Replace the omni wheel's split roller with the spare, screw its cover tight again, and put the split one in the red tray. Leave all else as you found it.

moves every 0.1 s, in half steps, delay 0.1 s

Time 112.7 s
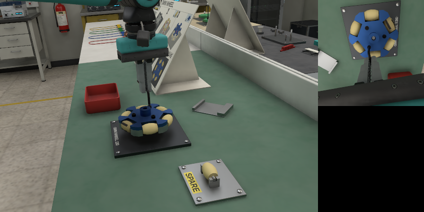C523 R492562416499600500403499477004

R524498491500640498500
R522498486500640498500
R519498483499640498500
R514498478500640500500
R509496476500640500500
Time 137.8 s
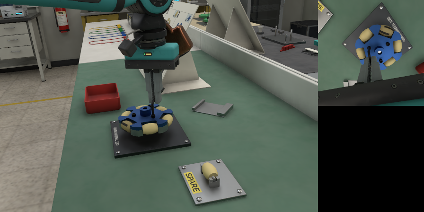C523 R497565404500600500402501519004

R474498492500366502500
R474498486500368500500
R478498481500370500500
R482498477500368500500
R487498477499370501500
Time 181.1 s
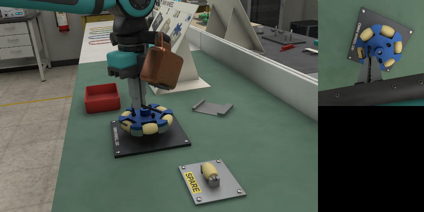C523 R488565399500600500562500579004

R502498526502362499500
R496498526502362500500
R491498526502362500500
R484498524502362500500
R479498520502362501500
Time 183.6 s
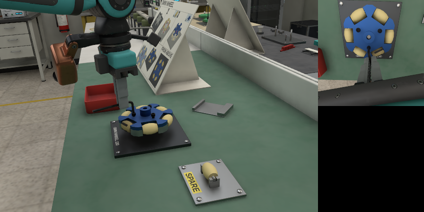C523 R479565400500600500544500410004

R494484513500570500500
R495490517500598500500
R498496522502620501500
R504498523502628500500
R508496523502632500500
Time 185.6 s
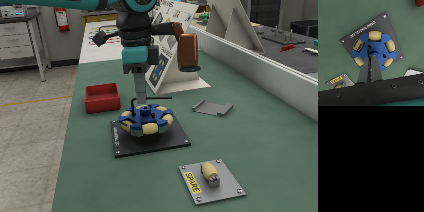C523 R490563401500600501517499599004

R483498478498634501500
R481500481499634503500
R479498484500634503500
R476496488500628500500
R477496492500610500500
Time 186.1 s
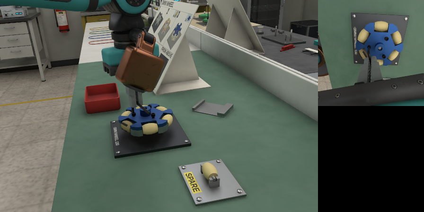C523 R486563397500600501593500537004

R482500497499588502500
R488502499500560502500
R492504500500534502500
R496506498500510500500
R498508498500496500500
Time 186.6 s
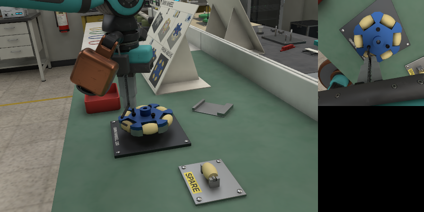C523 R483564397500600500599500485004

R500506498
hold
hold
R500500498500492500500
R508500497500454500500
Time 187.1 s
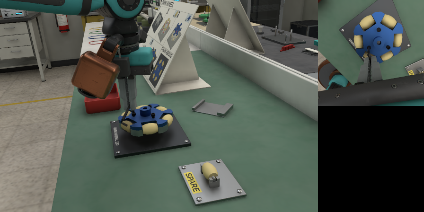C523 R483565397500600501599500487004

R516498498500412500500
R522498503498380498500
R523498509498370498500
R521498513499368497500
R518498517501366498500
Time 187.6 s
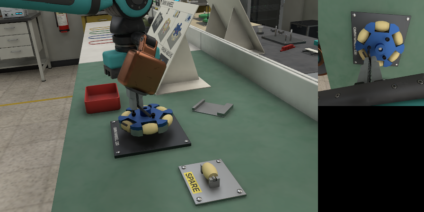C523 R487565398499600500583501556004

R513498522501364498500
R509498524502362499500
R502498526502362499500
R497498528502362500500
R491498526502362500500
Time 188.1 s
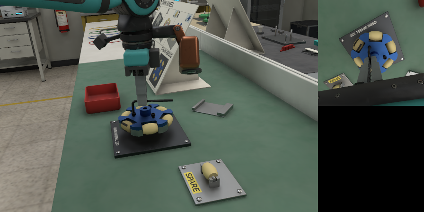C523 R490565403500600499493501600004

R486498524502362500500
R479498520502362501500
R475498515502362501500
R472498511501362501500
R470498505500362500500
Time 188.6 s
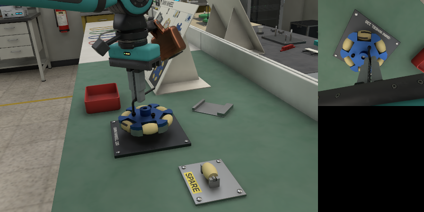C523 R487565408500600500410500544004

R470498498500364500500
R471498492500366500500
R473498488500366502500
R476498483499368502500
R480500478499368502500
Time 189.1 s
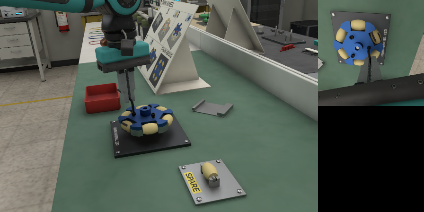C523 R481565407501600501417501445004

R483500473500368500500
R487500472499368498500
R492500472497370499500
R499498473498370501500
R502498476498382500500
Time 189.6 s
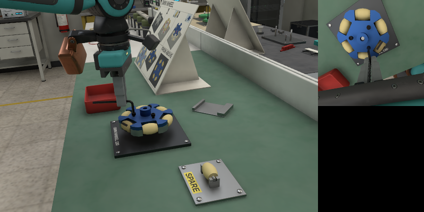C523 R478565402501600501502501400004

R502498482498422500500
R501498490498462499500
hold
hold
hold
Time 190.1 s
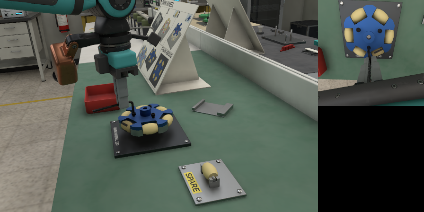C523 R479565400500600501545501411004

R497492501500518500500
R495486504500536500500
R494484513500572500500
R494490519500600500500
R497496524500620500500
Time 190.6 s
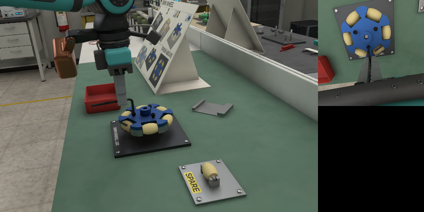C523 R478563401500600500527500404004

R503498524500628500500
R508496521502632500500
R512496521502634499500
R518498518503634501500
R521498513501634502500
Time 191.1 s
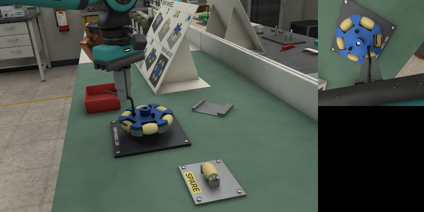C523 R480563406500600500429500430004

R524498509500634500500
R525498504500636500500
R525498499501636498500
R525496491500638498500
R522496485500640498500
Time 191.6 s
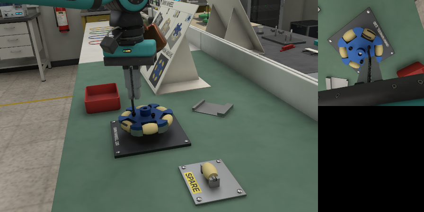C523 R485563408499600500403499525004

R520496480500640500500
R516498477500640500500
R511498475500640500500
R506498473498640499500
R500498472498638499500
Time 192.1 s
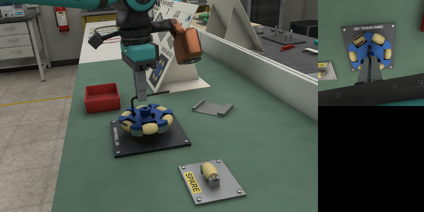C523 R489563404500600501475499597004

R494496473500636500500
R490498475500634502500
R485498477501634502500
R481498481499634503500
R476498483498634501500
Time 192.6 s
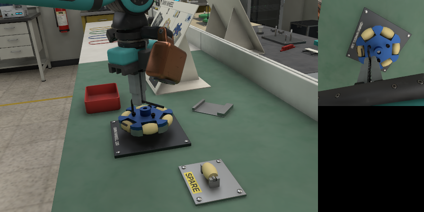C523 R488563398500600501571499571004

R476496488499628502500
R477498492500610500500
R482500497499588502500
R488502499500560502500
R494502500500534502500
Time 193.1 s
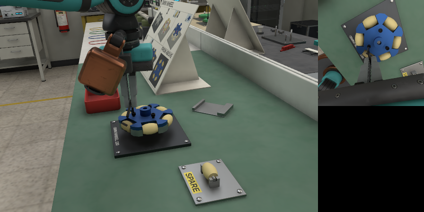C523 R484563396500600500600500494004

R496506500500510500500
R498508500500496500500
R500506498
R500504498
R500500498500498500500
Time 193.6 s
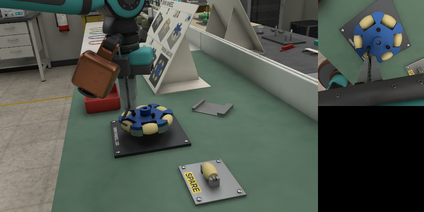C523 R483565397500600501599500487004

hold
hold
R506500497500454498500
R516498498500410498500
R522498503500378498500
R523498508498370500500
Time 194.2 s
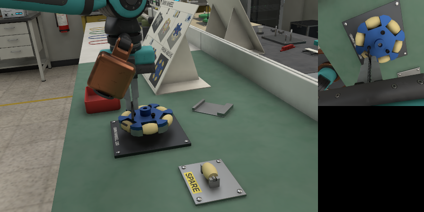C523 R484565397500600501600500510004

R521498513499368497500
R518498517501364498500
R513498522501364498500
R509498524502362499500
R502498526501362497500
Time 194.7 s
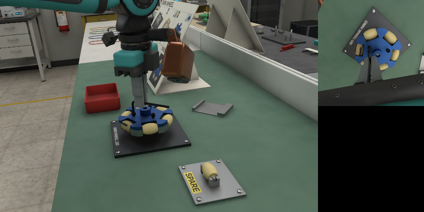C523 R490565400499600500535501594004

R497498528501362498500
R491498526502362500500
R484498524502362500500
R479498520502362501500
R476498515502362501500
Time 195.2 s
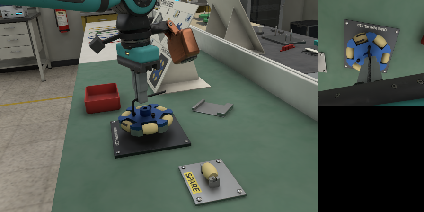C523 R489565406500600500436500577004

R472498511500362500500
R470498505500362500500
R468498499500364500500
R471498492500366502500
R473498488498366502500
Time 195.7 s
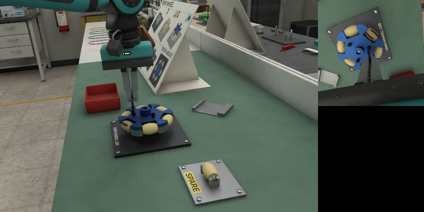C523 R483565408501600501402501482004

R476500483498368501500
R479500480497368501500
R483498476499368502500
R487498472500368500500
R492498472500370500500
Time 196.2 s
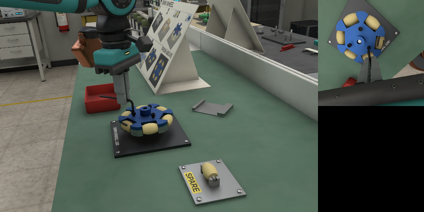C523 R479565405500600500463501407004

R498498471498370501500
R502498474498384500500
R502498482498422500500
hold
R499498497497490501500
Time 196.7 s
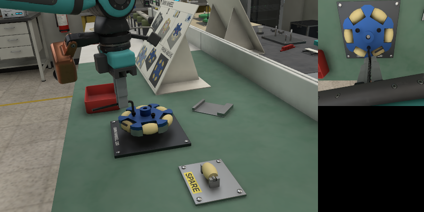C523 R479565400500600501543501410004

hold
hold
R497492501500516500500
R496486504500536500500
R495484511500570500500
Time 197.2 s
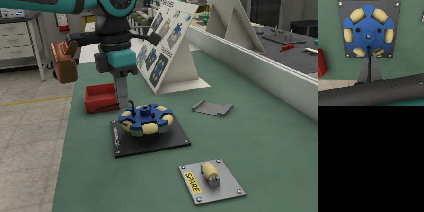C523 R479564400500600500540500408004

R495490517500600500500
R499496525500620500500
R503498526500628500500
R508496523502632500500
R512498519502634499500
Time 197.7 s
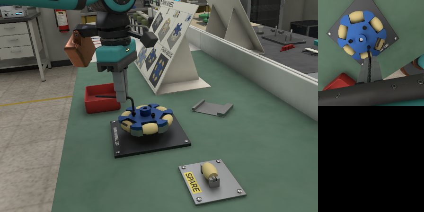C523 R479563405499600499463499407004

R516498517502634499500
R522498513500632500500
R524496509500634500500
R526498502500636500500
R525498499499638498500
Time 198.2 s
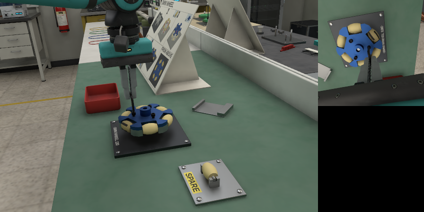C523 R483563408499600500401499484004

R524496493498638498500
R522496487500640498500
R520498480500640500500
R515498476500640500500
R511498474500640500500
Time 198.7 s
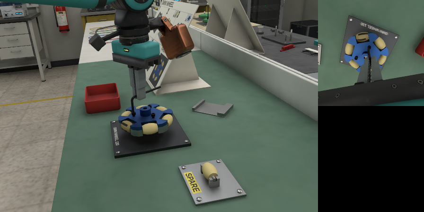C523 R488563406499600501438499578004

R506498473498640499500
R500498472498638499500
R494496473498636500500
R490496475500634500500
R485496477500634500500
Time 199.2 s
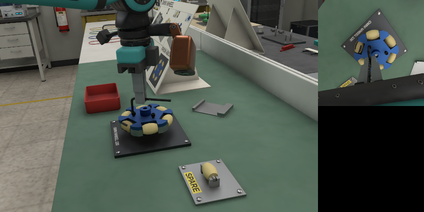C523 R489563400500600500537500593004

R481498481498632501500
R476498483498632501500
R476498488499628502500
R477498492500612500500
R482500497500590500500
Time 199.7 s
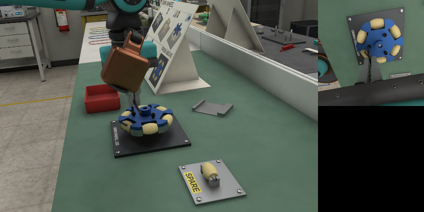C523 R485563397500600500598500519004

R488502499500560502500
R492502500500534502500
R496506500500510500500
R500508500500496500500
R500506498502492500500
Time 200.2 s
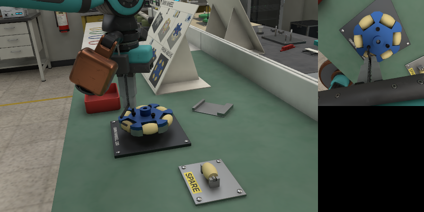C523 R483564397500600500599500484004

hold
R498500498500498500500
hold
hold
R508500497500456500500
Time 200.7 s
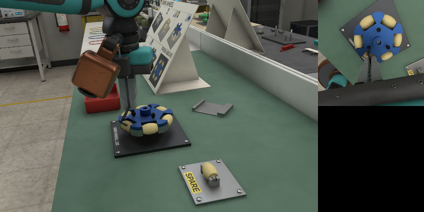C523 R483565397500600500599500487004

R516498498500410500500
R522498503500378500500
R523498508498370498500
R521498513499368497500
R518498517501364498500
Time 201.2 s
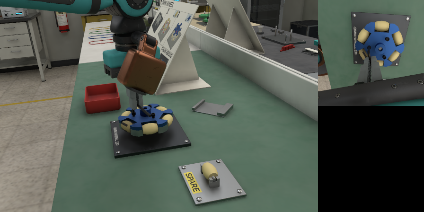C523 R487565398499600500583501556004

R513498522501364498500
R510498525502362499500
R502498528501362497500
R497498528502362500500
R491498526502362500500
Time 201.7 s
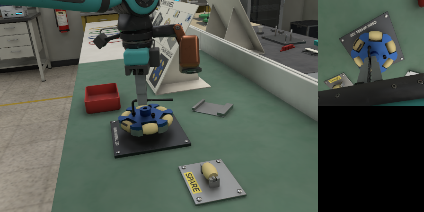C523 R490564403500600499493501600004

R484498524502362500500
R479498520502362501500
R476498515502362501500
R473498509501362501500
R470498505501362502500
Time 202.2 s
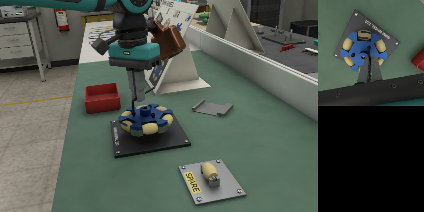C523 R487564408501600500410501544004

R470498498501364502500
R471498492500366500500
R471498486500366500500
R474500482498368499500
R479500480497368501500
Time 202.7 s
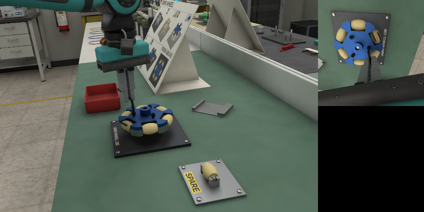C523 R481564407501600501417501445004

R483498476499368502500
R489498473498368501500
R494498471498370501500
R498498471498370501500
R502498474498382500500
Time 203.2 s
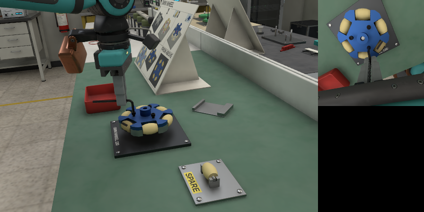C523 R478564402500600501502501400004

R502498482498422500500
R501498490498462499500
hold
hold
hold
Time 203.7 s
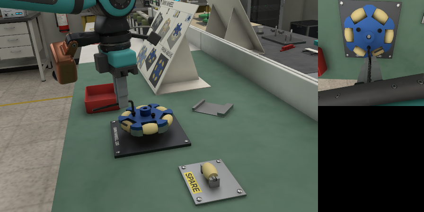C523 R479564400500600500545500411004

R498490499500504500500
R498480499500506500500
R501464503502508501500
R508452506505512503500
R531448519512522503500
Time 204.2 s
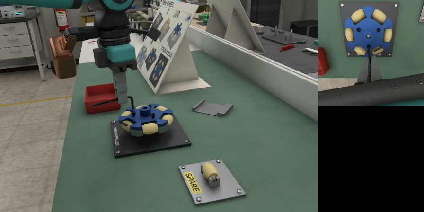C523 R479561400500600501542501409004

R560452533519532506500
R592466550526542506500
R616478563530548506500
R628488570532552505500
R633492573534554503500
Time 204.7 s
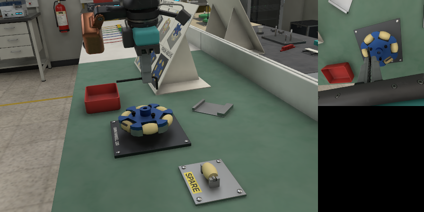C523 R496553410497599517515517403004

R635494573534554498500
R636498571536556495500
R635510570536556492500
R628528564535554489500
R605552553530550487500
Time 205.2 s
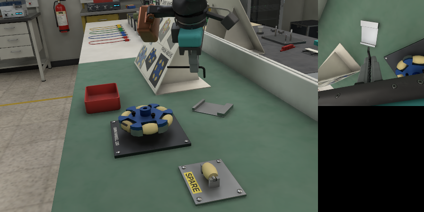C523 R522553424508592537479538410004

R578570538525544488500
R543570521521536489500
R520562510517528489500
R506538503
R500518500504508495500
